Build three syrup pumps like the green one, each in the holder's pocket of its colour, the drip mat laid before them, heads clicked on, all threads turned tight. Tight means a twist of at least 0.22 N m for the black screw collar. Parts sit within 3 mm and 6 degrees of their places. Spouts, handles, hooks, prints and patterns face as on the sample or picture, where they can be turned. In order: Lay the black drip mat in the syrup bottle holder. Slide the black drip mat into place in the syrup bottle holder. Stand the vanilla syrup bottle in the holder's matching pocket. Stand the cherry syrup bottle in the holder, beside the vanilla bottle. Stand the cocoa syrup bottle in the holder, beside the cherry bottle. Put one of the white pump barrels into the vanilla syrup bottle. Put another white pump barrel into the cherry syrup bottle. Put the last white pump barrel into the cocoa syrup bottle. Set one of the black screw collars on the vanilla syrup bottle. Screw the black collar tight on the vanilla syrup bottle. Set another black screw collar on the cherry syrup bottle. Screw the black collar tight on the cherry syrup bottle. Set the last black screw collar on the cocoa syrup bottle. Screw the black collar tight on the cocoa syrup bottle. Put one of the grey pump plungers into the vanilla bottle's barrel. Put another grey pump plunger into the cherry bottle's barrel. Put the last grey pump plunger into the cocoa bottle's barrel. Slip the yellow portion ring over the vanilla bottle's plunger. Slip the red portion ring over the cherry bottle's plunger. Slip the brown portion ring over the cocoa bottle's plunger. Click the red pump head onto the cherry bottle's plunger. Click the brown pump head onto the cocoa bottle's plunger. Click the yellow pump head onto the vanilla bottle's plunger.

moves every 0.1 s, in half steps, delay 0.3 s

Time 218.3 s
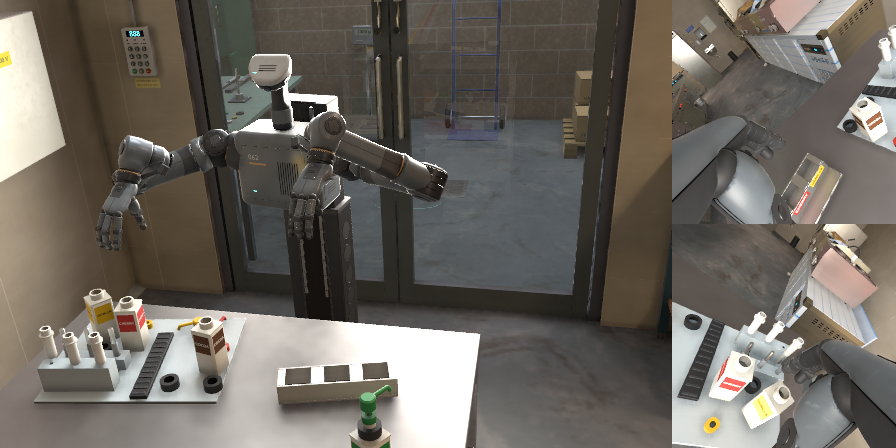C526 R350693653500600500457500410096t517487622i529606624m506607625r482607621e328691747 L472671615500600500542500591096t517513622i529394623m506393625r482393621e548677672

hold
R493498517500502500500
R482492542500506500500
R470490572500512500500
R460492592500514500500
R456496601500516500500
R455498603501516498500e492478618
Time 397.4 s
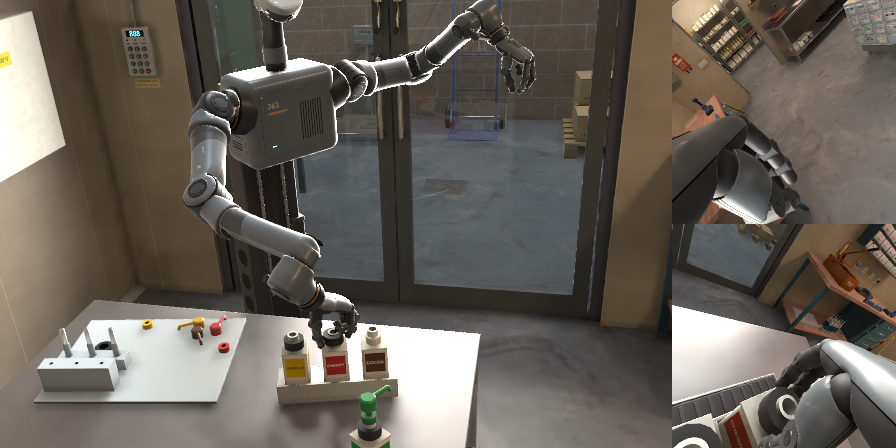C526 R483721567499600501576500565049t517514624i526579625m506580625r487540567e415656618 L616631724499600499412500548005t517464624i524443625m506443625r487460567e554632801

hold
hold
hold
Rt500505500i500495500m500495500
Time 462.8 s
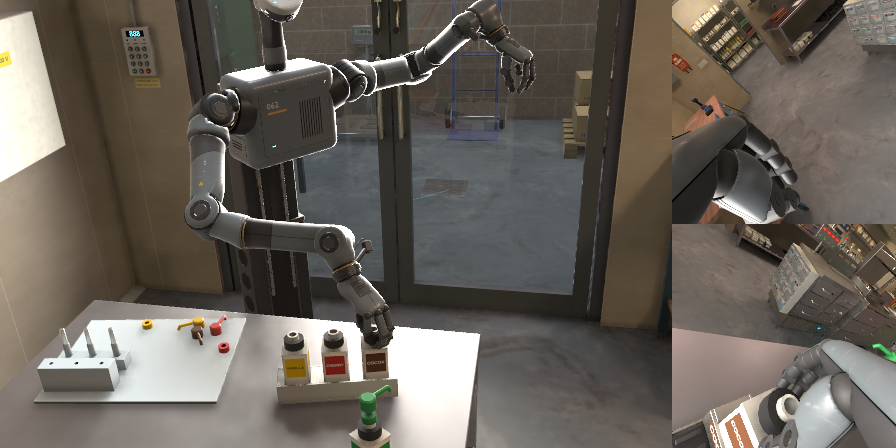C526 R504722567499600501566501425050t517514624i527580625m506580625r487541564e410671628 L616631724499600499412500548005t517464624i524443625m506443625r487460567e554632801

R501496498501408498500
R503496499501410498500
R504496502503426499500
R504496502503450499500
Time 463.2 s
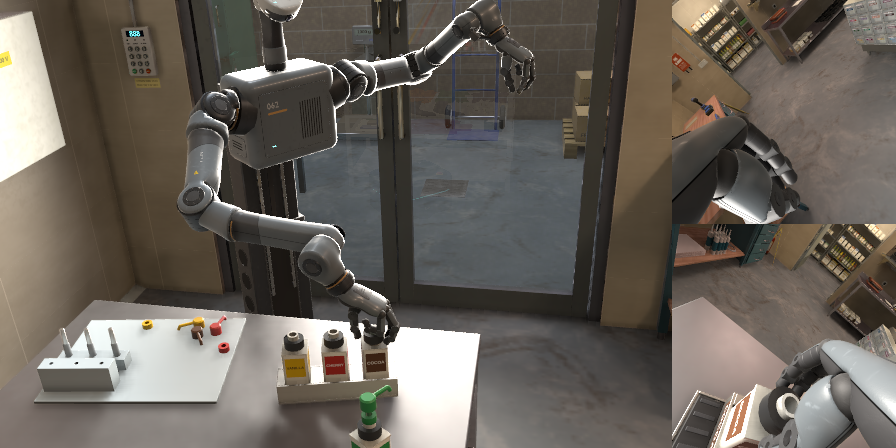C526 R504722567498600501599502485050t517514624i527580625m506580625r487540566e411661621 L616631724499600499412500548005t517464624i524443625m506443625r487460567e554632801

R501498503501474498500
R497498501
hold
hold
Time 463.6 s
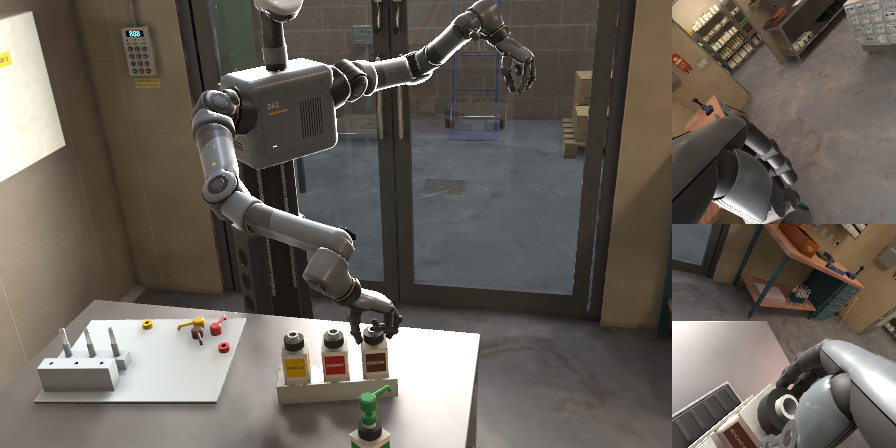C526 R505722567499600501593500538050t517514624i527580625m506580625r487540566e428654619 L616631724499600499412500548005t517464624i524443625m506443625r487460567e554632801

hold
hold
hold
R500502500
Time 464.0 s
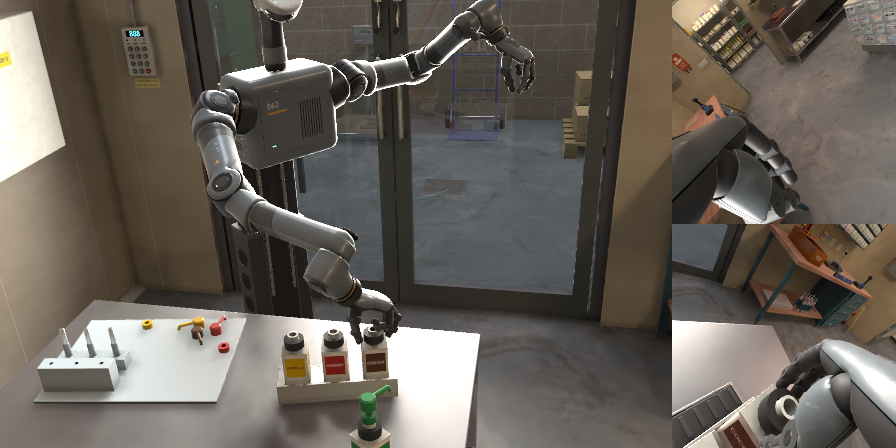C526 R504721567500600501591500541050t517514624i527580625m506580625r487540566e429654619 L616631724499600499412500548005t517464624i524443625m506443625r487460567e554632801

hold
R500500500
hold
Rt500501500i500499500m500499500
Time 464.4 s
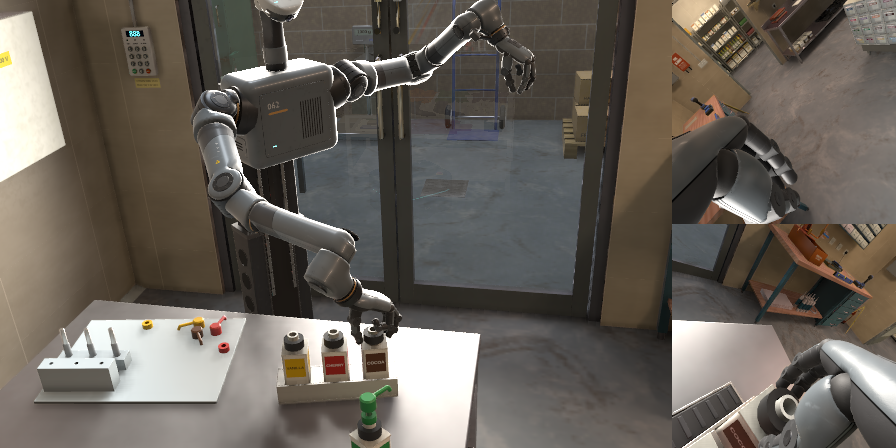C526 R504722567499600501591500541050t517514624i527580625m506580625r487540566e429654619 L616631724499600499412500548005t517464624i524443625m506443625r487460567e554632801

R501500503t500505500i500495500m500495500
R503500503
R503500503500502500500t500505500i499494500m500495500
R501500503500506500500t500504500i499493500m500495500
R500500500500514500500t500499500i499494500m500495500
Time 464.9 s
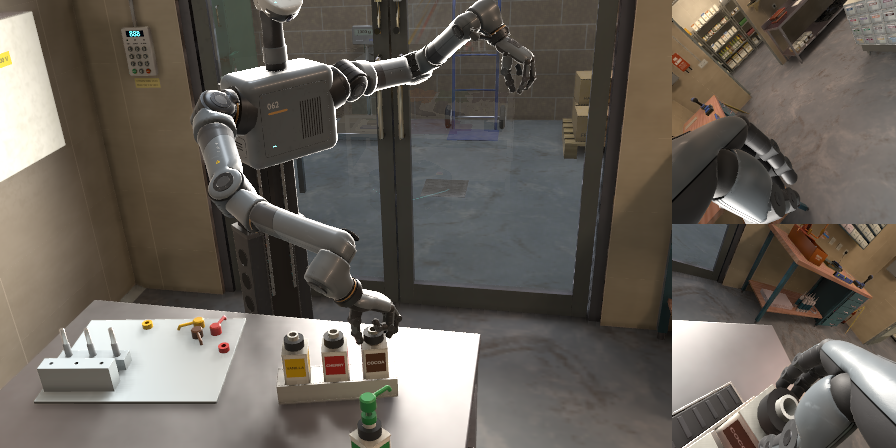C526 R505722567499600501591500541047t517515624i526579625m506579625r487540566e429654619 L616631724499600499412500548005t517464624i524443625m506443625r487460567e554632801

R500500500500524500500t500503499i500498499m500499499
R498502499499548502500t501515497i500494498m500496498r500500498
R496502498499574502500t502527494i499491497m500492497r500500497
R497502501500588500500t503529492i499487497m500488496e421540517
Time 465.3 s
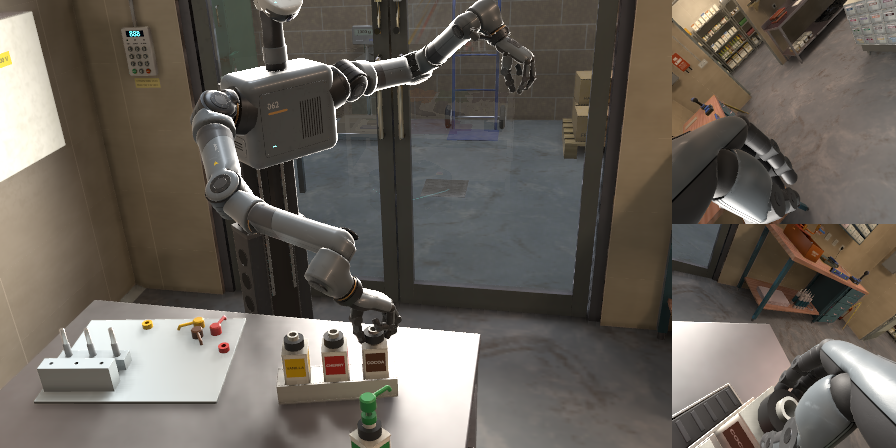C526 R505722567499600501593500536039t517517624i526572625m506573625r487540566e427655619 L616631724499600499412500548005t517464624i524443625m506443625r487460567e554632801

R499500502501592498500t504527493i499486497r500500497
R502500501499594497500t504527493i499485497m500487496r500500497e467548532
R503500499498596499500
R503502499500600500500r500500497
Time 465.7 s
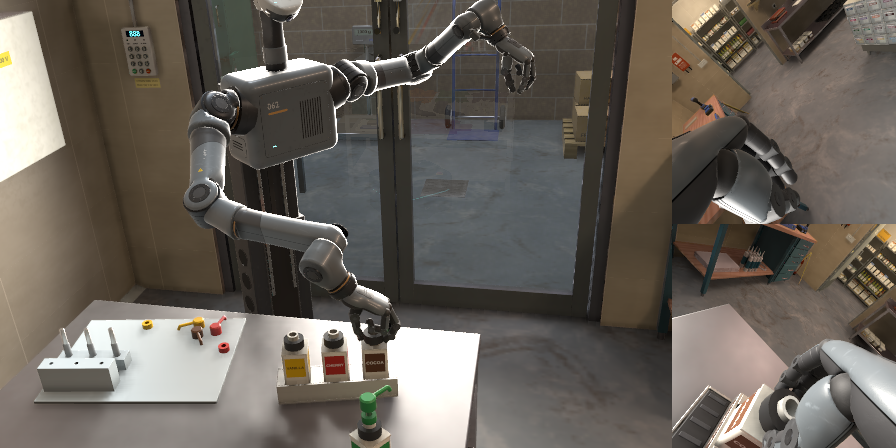C526 R505722567498600501599502489036t516520623i526572624m506573624r487540564e412661621 L616631724499600499412500548005t517464624i524443625m506443625r487460567e554632801

R501500498500604500500
R500500500499606502500
R501502498499606502500r500501498
R501502498499608502500e594506519
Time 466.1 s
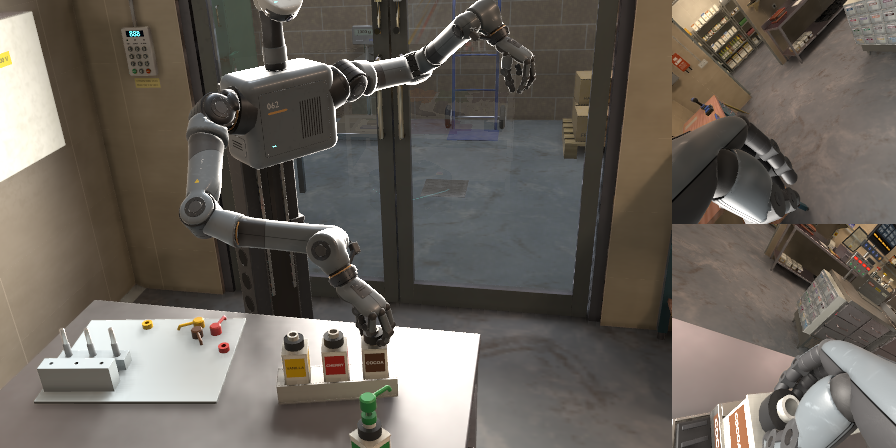C526 R505722567500600502568501427036t516520623i526572625m506573624r487540561e409671628 L616631724499600499412500548005t517464624i524443625m506443625r487460567e554632801

R500500500498606504500
R500500500500598504500t505527492r500501499
R500500500501580503500e589466509
R497500501501554503500
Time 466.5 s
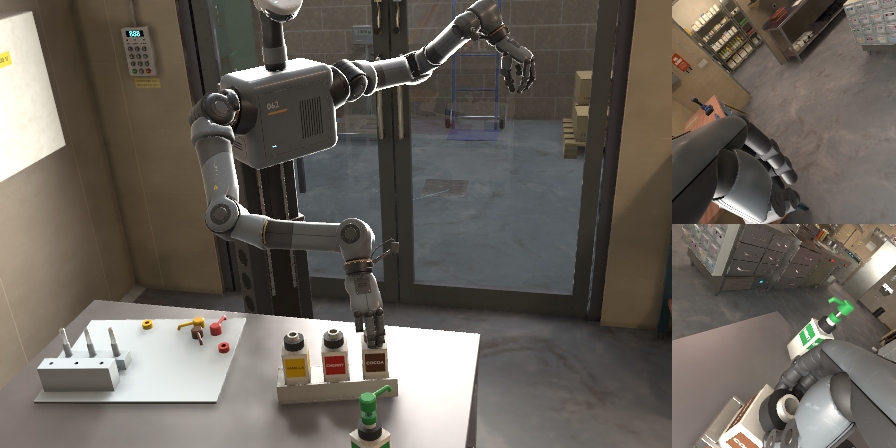C526 R505722567502600501498501400036t516520623i526572625m506573624r487541558e424676634 L616631724499600499412500548005t517464624i524443625m506443625r487460567e554632801

R497500501501526503500
hold
hold
R499500502500500500500
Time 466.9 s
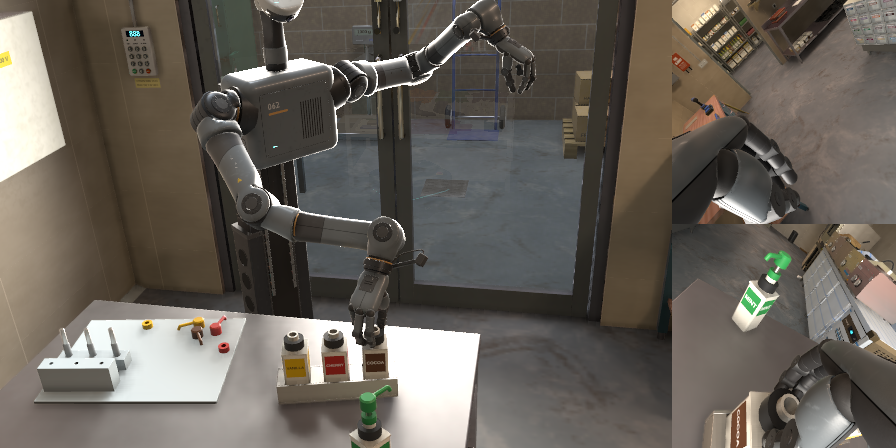C526 R505722567500600500443500418036t517520623i526572625m506573624r487542557e442671636 L616631724499600499412500548005t517464624i524443625m506443625r487460567e554632801

hold
R500500500
hold
Rt502514497i499492498m500493498
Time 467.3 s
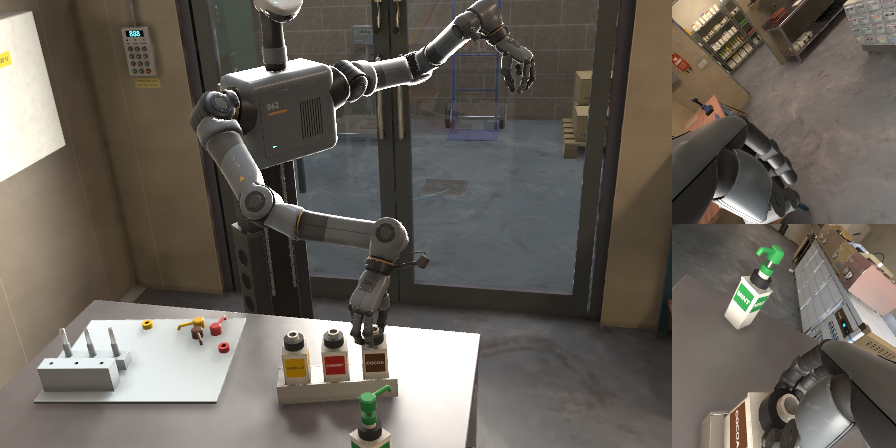C526 R505722567500600500441500419036t517520623i526572625m506573624r487542557e443671636 L616631724499600499412500548005t517464624i524443625m506443625r487460567e554632800

R500500500500498500500t500501500i500499500m500499500
R500500500500490500500t500499500i500501500m500501500
R500500500500478500500t500499500i500502500m500502500
R500500500500454500500t500499500i500502500m500502500
R500500500500424500500t500498500i500503500m500503500e414522484
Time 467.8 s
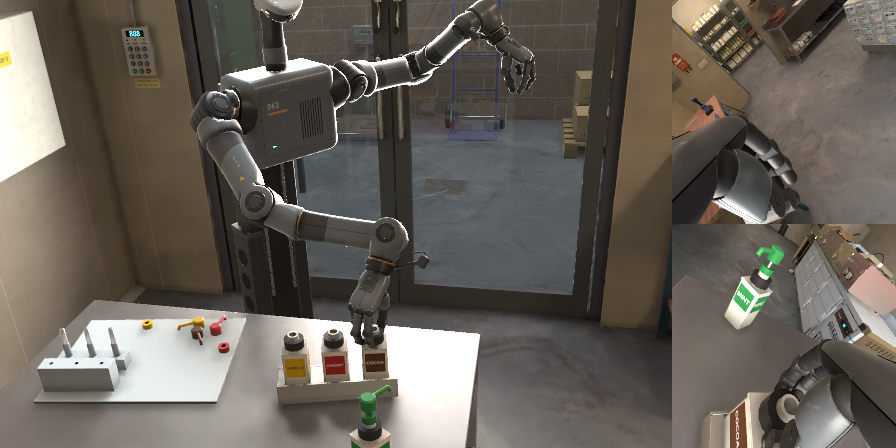C526 R505722567500600500441500419037t517519623i526573625m506573624r487542557e443671636 L616631724499600499412500548005t517464624i524443625m506443625r487460567e554632800

R497500501501404498500t500495500i501506500m500506500r500499503
R497500501503396499500i500505500m500505500r500499505
R497500501501396498500t500498500i500503500m500502500r500499505
R500500500501394498500r500499506e418478473
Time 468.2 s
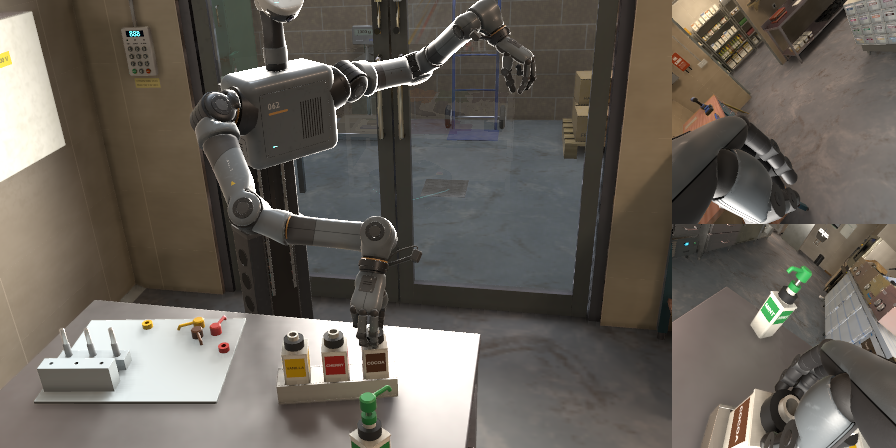C526 R505722567500600500472500404042t517517623i526575625m506576624r487542557e432674634 L617631724499600499412500548005t517464624i524443625m506443625r487460567e554632801

R500500500501394498500r500499505
R500498500501396498500
R500498500501402498500
R499498497501408498500
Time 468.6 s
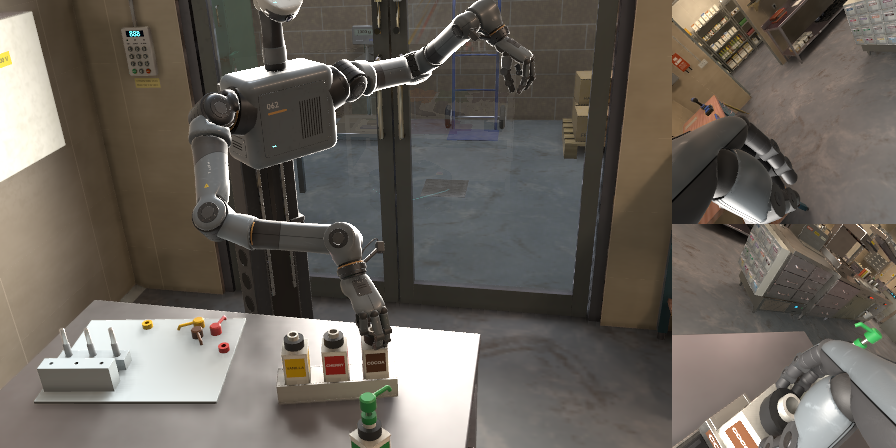C526 R505722567499600501547501412050t517513623i527580625m506580624r487541563e413674629 L616631724499600499412500548005t517464624i524443625m506443625r487460567e554632801

R499498497503410499500
R501496498503408499500
R503494497501412498500
R504496500501428498500
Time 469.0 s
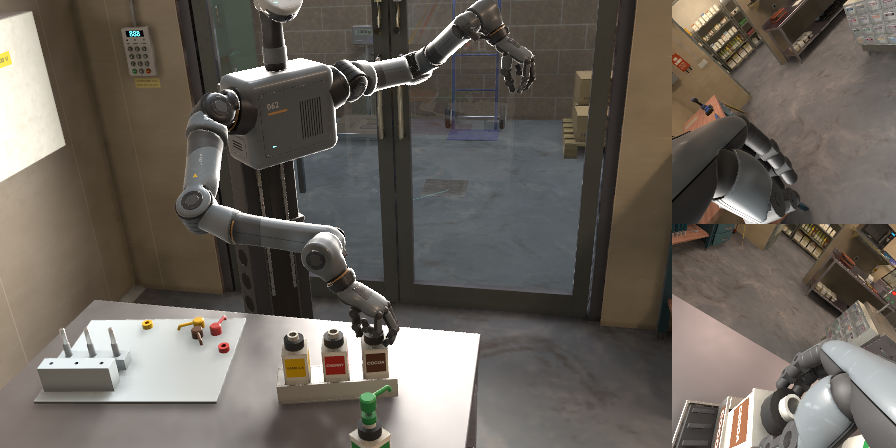C526 R505723567499600501594501465050t517513623i527580625m506580624r487540566e408664622 L616631724499600499412500548005t517464624i524443625m506443625r487460567e554632801

R502496501503448499500
R499498502502474501500
R499498502500492500500
hold
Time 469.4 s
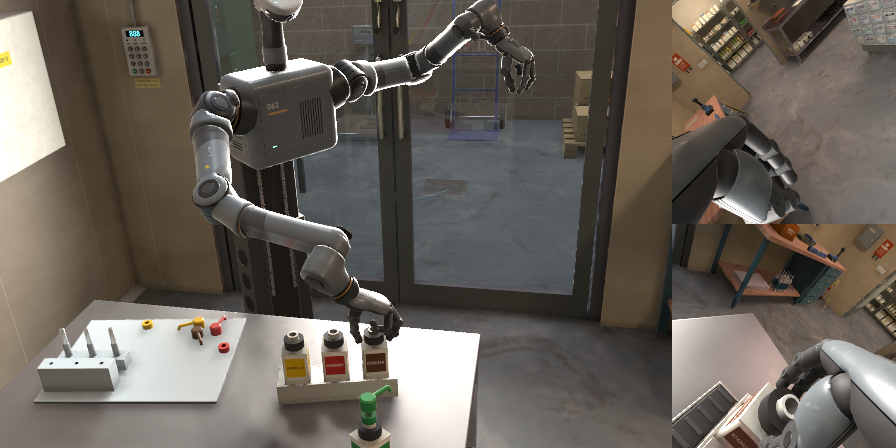C526 R505722567499600501597501526050t517513623i527580625m506580624r487540566e422657619 L616631724499600499412500548005t517464624i524443625m506443625r487460567e554632801

hold
hold
R499498497500502500500t500501500i500499500m500499500
Rt500505500i500495500m500495500
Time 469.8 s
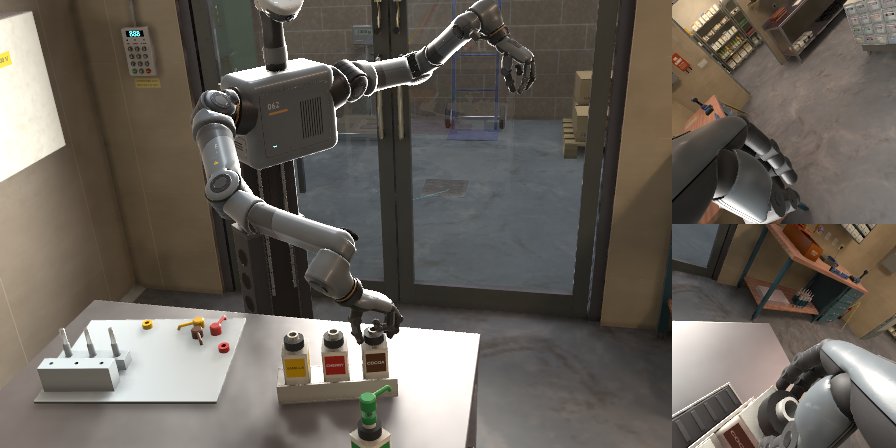C526 R505722567499600501593500537050t517513623i527580625m506580624r487540566e428655619 L616631724499600499412500548005t517464624i524443625m506443625r487460567e554632801

R499498497500504500500
R498498499500508500500t500505500i499495500m500495500
R498500499500518500500t500504500i499494500m500495500
R500502500500530500500t500499500i500499500m500495500
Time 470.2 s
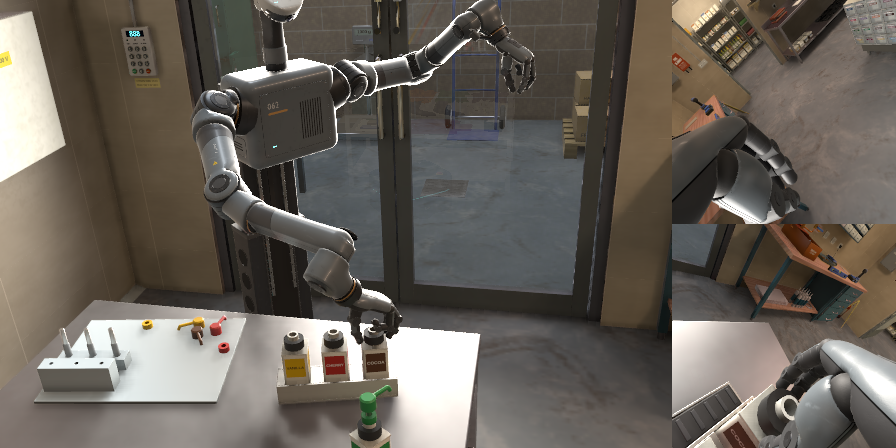C526 R505722567499600501593500537047t517514623i526578625m506578624r487540566e427655619 L616631724499600499412500548005t517464624i524443625m506443625r487460567e554632801

R498502499499556502500m500495500
R497504501499578502500t501510499i500494499m500497499r500500499
R500502504501588498500t502522496i499489498m500494498r500500497e434544523
R502500505499592497500t503529492i499485496m500490496
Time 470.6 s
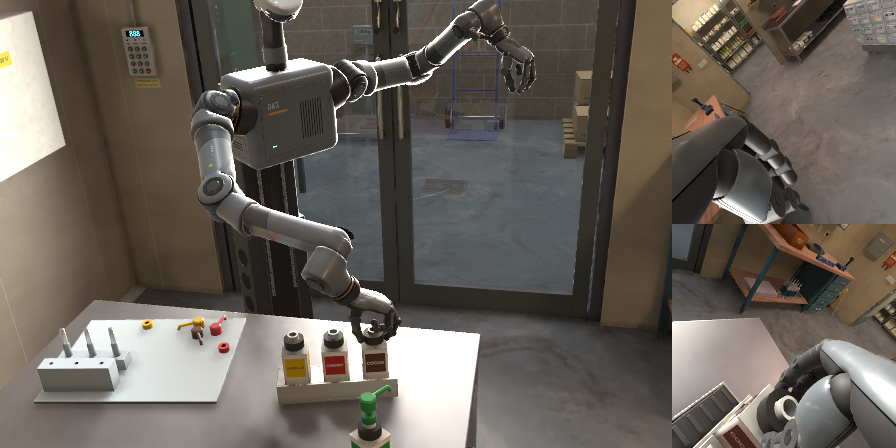C526 R505722567499600501597501524039t516517624i526574625m506573625r487540566e422657619 L616631724499600499412500548005t517464624i524443625m506443625r487460567e554632801

R503500503498596499500t504527493i499484496r500500497
R504500502498598499500t504527493i499482496m500488496r500500497
R504500500498600499500r500500497
R504500500498604499500r500500497
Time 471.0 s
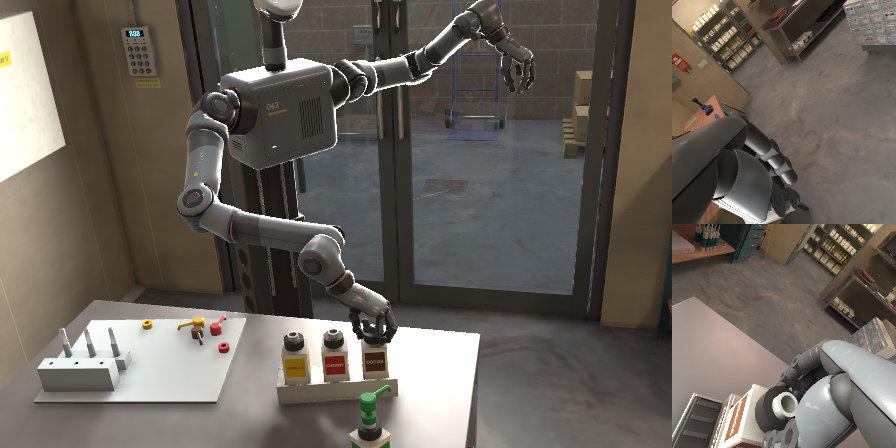C526 R504722567499600502593502463036t515520623i526574625m506571624r487540564e408664623 L616631724499600499412500548005t517464624i524443625m506443625r487460567e554632800

R502502501499604502500
R501502498499604502500t505527493r500501497
R503502499499604502500
R502500501499602502500
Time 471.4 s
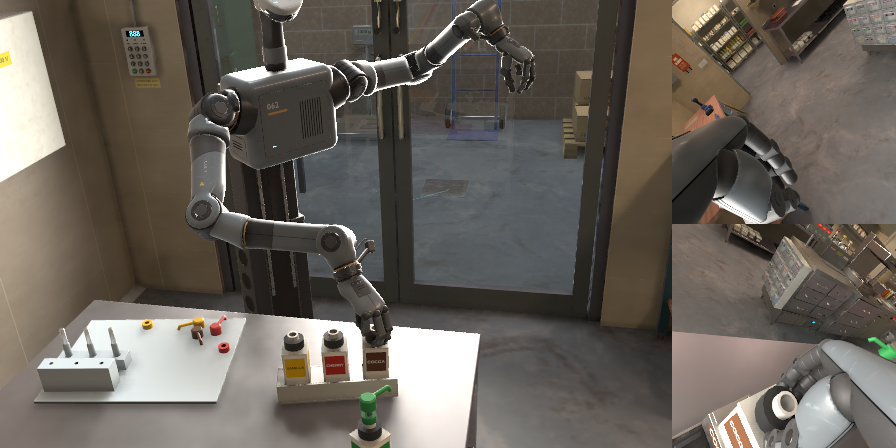C526 R505722567500600501544501410035t515520623i526574625m506570624r487540561e413674630 L616631724499600499412500548005t517464624i524443625m506443625r487460567e554632800

R500500500498588504500r500501499
R499502502498568504500e576466505
R497502501499540502500
R498502499499516502500r500501499
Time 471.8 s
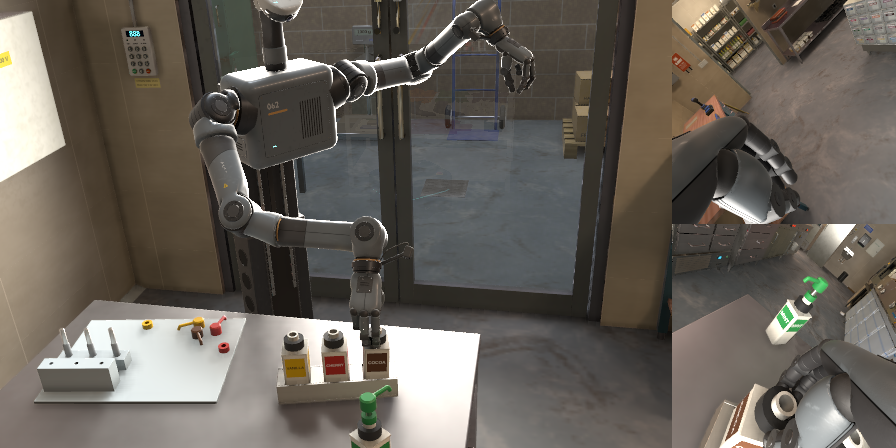C526 R505722567501600501470501405035t515520623i526573625m506570624r487541558e433675635 L616631724499600499412500548005t517464624i524443625m506443625r487460567e554632801

Rt505525494i499484496m500491497
Rt505528493i498483496m500490497
Rt504524494i499485497m500491497
Rt501510498i499494499m500496499
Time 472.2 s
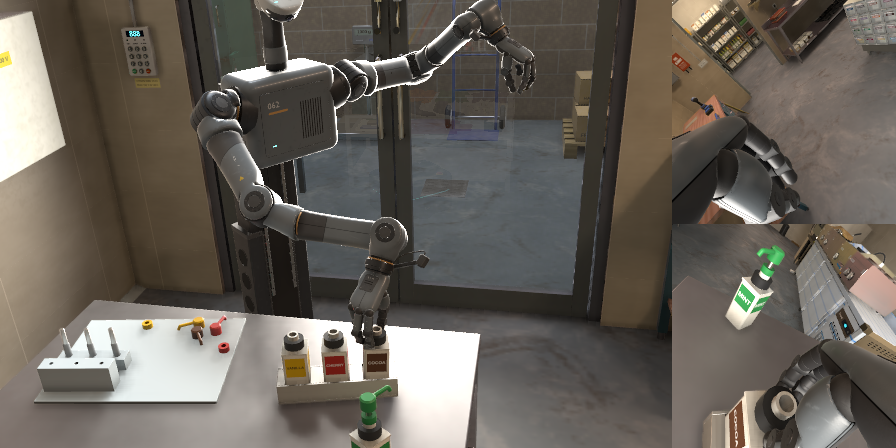C526 R505722567500600500441500419035t515520623i526573625m506570624r487542557e443670636 L616631724499600499412500548005t517464624i524443625m506443625r487460567e554632801

R499502497500498500500t499500500i500501500m500501500
R499502497500486500500t500499500i500501500
R498502499500472500500t500499500i500502500m500502500
R498502499500448500500t500498500i500502500m500503500
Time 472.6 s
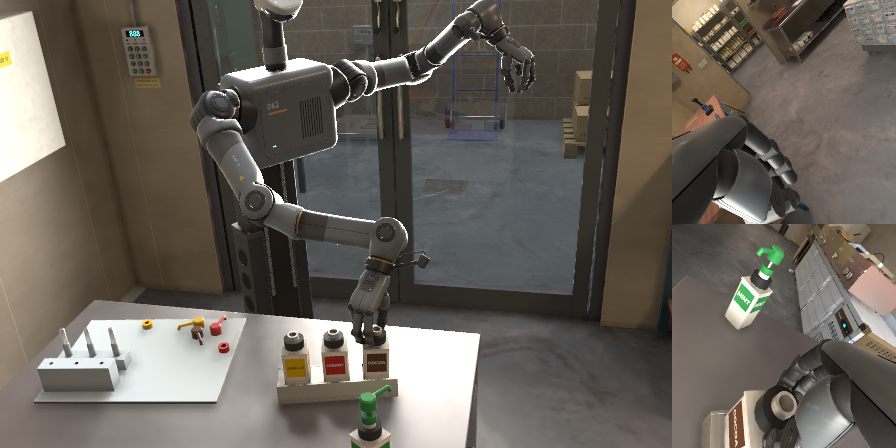C526 R505722567500600500441500419035t516520623i526574625m506570624r486543556e443670636 L616631724499600499412500548005t517464624i524443625m506443625r487460567e554632801

R500500500500426500500t500496500i500504500m500506500r500500501e416520483
R500500500500414500500t500494500i500504500m500508500r500499505
R500500500501410498500t501497500m500506500r500497506
R500500500501408498500t501499500r500498507
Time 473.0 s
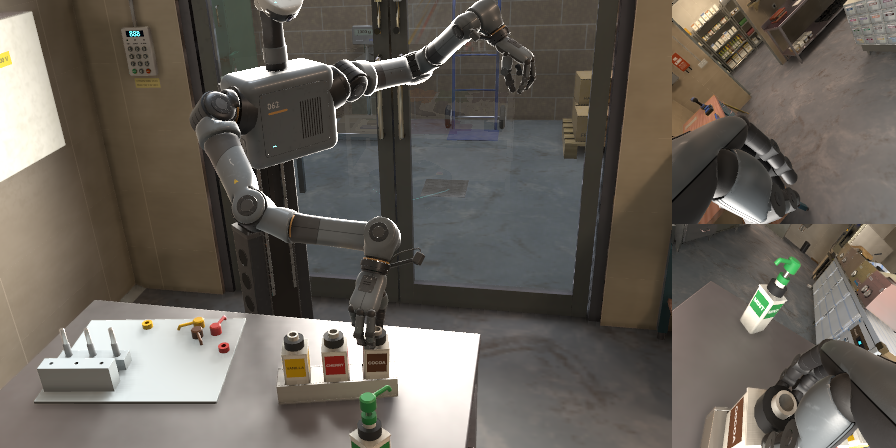C526 R505722567500600500460500409040t516517623i526576625m506572624r486543556e436673635 L616631724499600499412500548005t517464624i524443625m506443625r487460567e554632801

R500498500501408498500t501501500r500499505
R500498500501410498500r500500504e440472473
R498498499501410498500
R498498499501424498500
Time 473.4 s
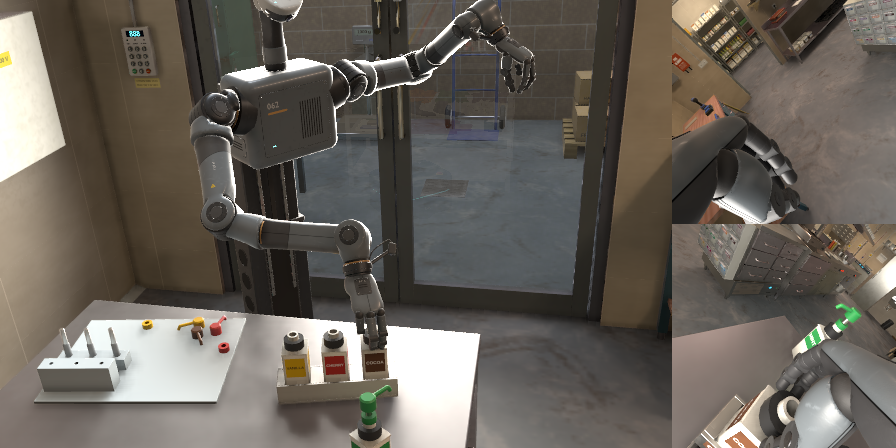C526 R505722567500600500524501403050t516513623i527580625m506580624r487540562e418675631 L616631724499600499412500548005t517464624i524443625m506443625r487460567e554632801

R501496498501440498500
R501496498501466498500
R500498500501488498500
hold
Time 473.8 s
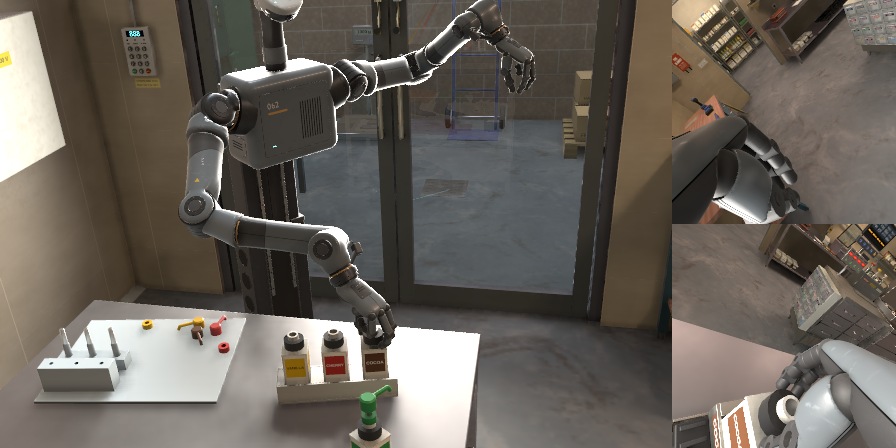C526 R505722567499600501577501436050t517514623i527580625m506580624r487540566e408668626 L616631724499600499412500548005t517464624i524443625m506443625r487460567e554632801

hold
hold
hold
R498500499t500505500i500495499m500496500
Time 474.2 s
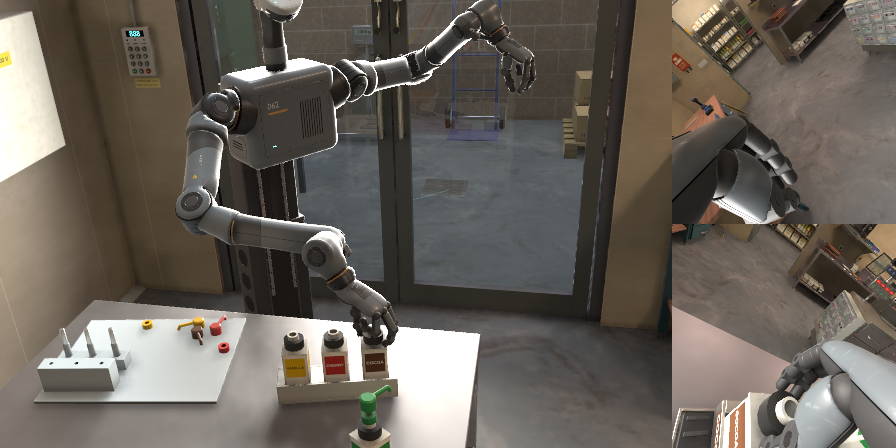C526 R505722567500600501586500449049t517514623i527580625m506580624r487540566e407666624 L616631724499600499412500548005t517464624i524443625m506443625r487460567e554632801

R496500498499502502500m500495500
R496500498499506502500t500505500i499495500
R498500499500510500500t500504500i500496500m500495500
R500500500500520500500t500499500i500496500m500495500
R502500501500536500500i500499500m500500501
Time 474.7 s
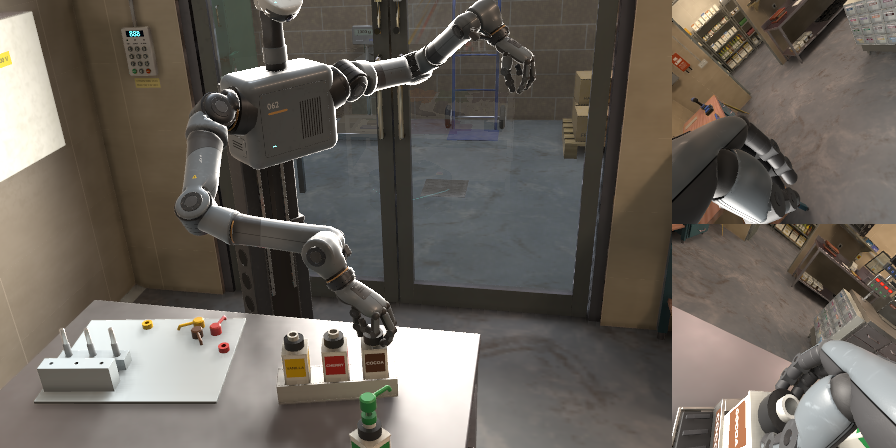C526 R504722567500600501585501447042t517517623i526576624m506576624r487540566e407666624 L616631724499600499412500548005t517464624i524443625m506443625r487460567e554632801

R502502501502562501500t501511499i500496500m500497499r500500499
R500502500500584500500t502523495i499492498m500493497r500500497
R502500501499594502500t503529492i499488497m500488495
R502500501499596502500t503526493i499487497m500488496r500500497e567520521
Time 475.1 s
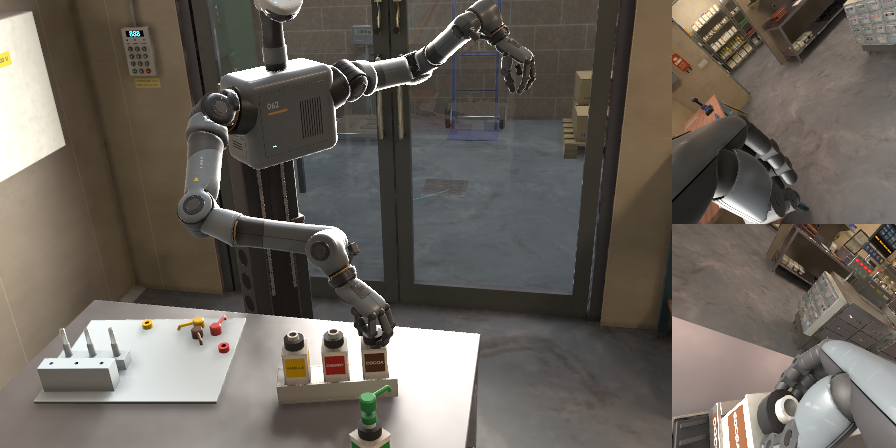C526 R504722567500600501572501431041t516516624i526574625m506574625r487540566e408668626 L616631724499600499412500548005t517464624i524443625m506443625r487460567e554632801

R503500499499598502500t503526493i499484497m500486496r500500497
R501500498497594501500
R500500500497580501500t504526493r500500497
R500500500499558502500
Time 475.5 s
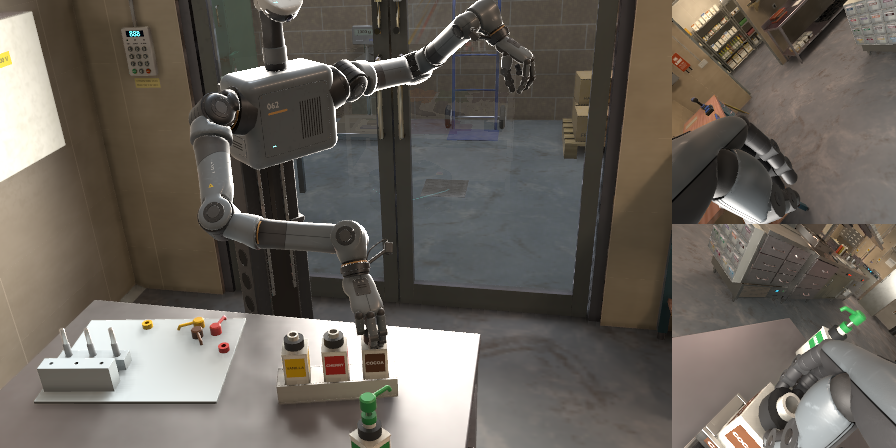C526 R504722567500600501511501401036t516521623i526574625m506573624r487540563e418675631 L616631724499600499412500548005t517464624i524443625m506443625r487460567e554632801

R500500500499532502500r500501497
hold
hold
Rr500501498
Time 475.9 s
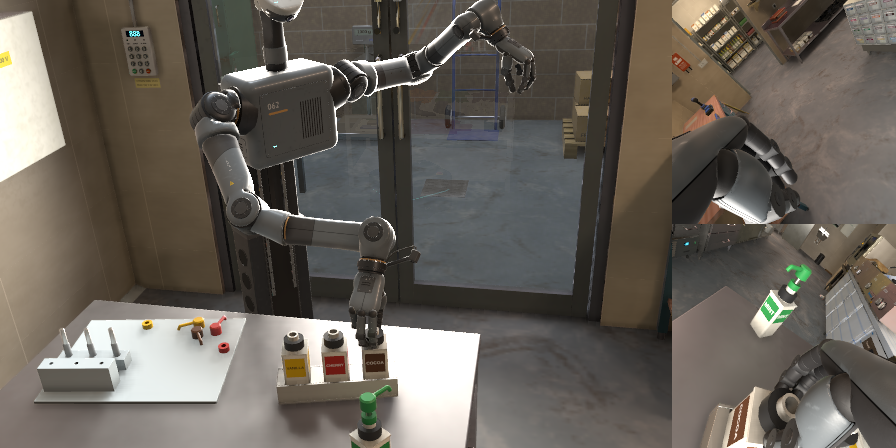C526 R505722567500600500461500408036t516521623i526573625m506573624r487540560e434674635 L616631724499600499412500548005t517464624i524443625m506443625r487460567e554632801

Rt503520495i499489497m500490497r500501499
Rt501507499i500496499m500497499
R501500498500496500500t500499500i500501500m500501500r500499501
R500500500500484500500t500499500
R498500499500468500500t500499500i500502500m500502500e462506488
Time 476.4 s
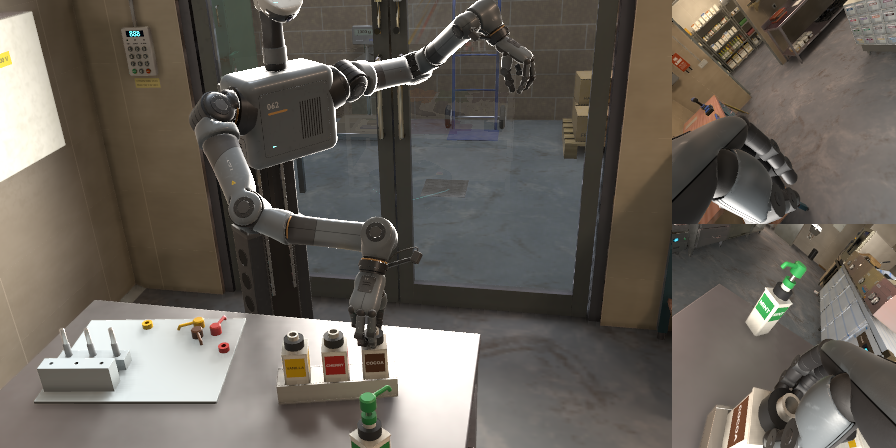C526 R505722567500600500459500409036t516520623i526573625m506573624r487542557e436674635 L616631724499600499412500548005t517464624i524443625m506443625r487460567e554632801

R498502499500438500500t500499500i500502500m500502500
R498500499502410501500t500495500i501506500m500506500r500500502
R497500501503398499500t501495500i500504500r500499505
R497498501501396498500m500503500r500499506e415482475
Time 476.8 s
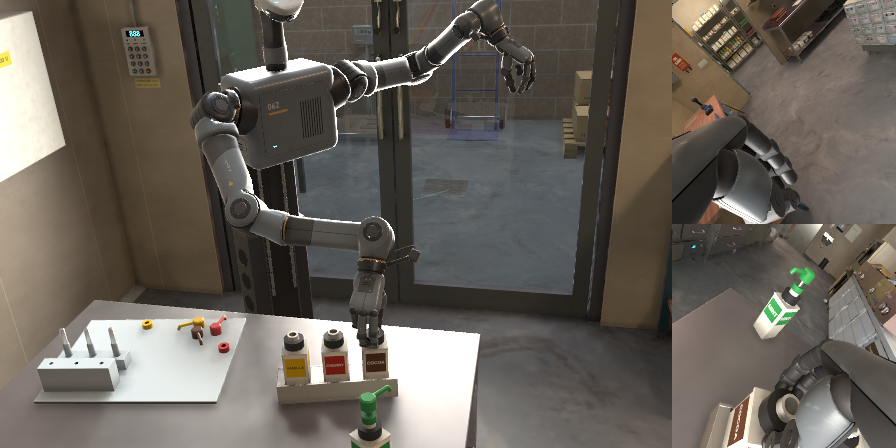C526 R505722567500600500470500405041t516518623i526575625m506575625r487541558e432674634 L616631724499600499412500548005t517464624i524443625m506443625r487460567e554632800

R497500501501396498500t501499500r500500506
R498498499501400498500t500501500r500500504
R500498500501416498500t500501500
R503496499499436497500
